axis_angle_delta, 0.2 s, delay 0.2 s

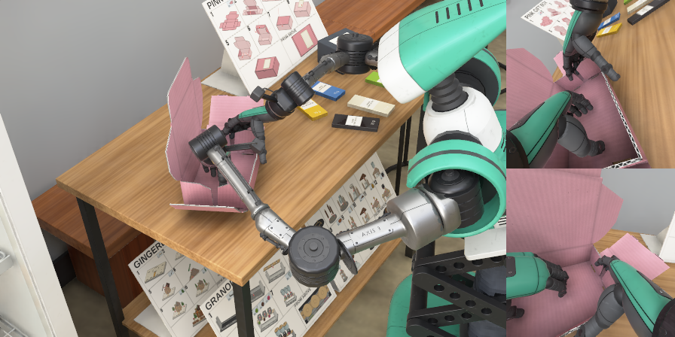R 615 -12 51, 23 41 -88, 80 -59 -7, 96, tips 16 -31 112, 21 122 113, 4 127 112, -12 125 109, -30 121 89. L 635 85 27, 0 0 -100, -24 97 0, 64, tips 15 -8 125, 21 -86 126, 4 -86 125, -12 -86 121, -28 -89 109. Base. Camera 213 1254 1040, 22 -75 -62, -97 -24 -6

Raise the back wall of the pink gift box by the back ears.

right position: 0.1 0.0 -0.3; rotation: 0.64 0.74 -0.18 1.2; thumb: 0.0 0.0 0.0; index: -0.3 0.8 -0.6; middle: 0.3 -1.4 0.4; ring: 0.0 -0.2 0.2; little: 0.1 -0.1 0.1
left position: -0.6 1.9 8.7; rotation: -0.62 -0.75 0.23 7.7; gripper: 7.2; thumb: 0.0 0.5 0.0; index: 0.0 -0.4 0.0; middle: 0.0 -0.5 0.0; ring: 0.0 -0.5 0.0; little: 0.0 -0.4 -0.1
base: 0.0 0.0 0.0
